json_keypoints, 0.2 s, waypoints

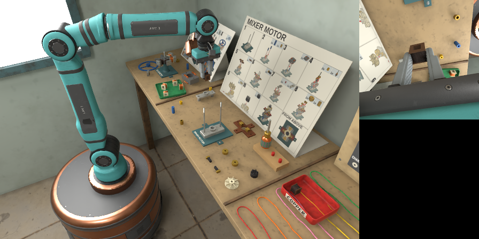R 587 74 227, 0 1 -100, -89 -45 0, 25. Camera 545 -952 802, -7 78 -63, 100 3 -7
{"arm": {"points": [586.9, 72.5, 346.7, 606.9, 84.0, 226.8, 566.7, 63.6, 226.6]}}

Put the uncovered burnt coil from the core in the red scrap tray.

{"arm": {"points": [657.7, -47.6, 345.5, 666.8, -42.6, 225.5, 648.9, -51.6, 225.4]}}
